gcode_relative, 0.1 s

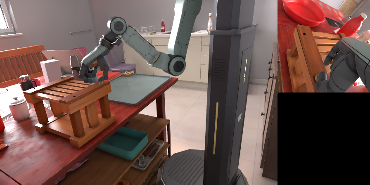R 295 452 216, 0 1 -100, 56 83 1, 10, tips 23 36 129, 23 78 130, 8 52 89, -13 48 80. Base. Camera -409 901 469, 66 -66 -36, -73 -68 -9

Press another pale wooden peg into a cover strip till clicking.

G91 G1 X-2.0 Y-3.0 Z2.3 A0.0 B0.0 C0.0 S17.7
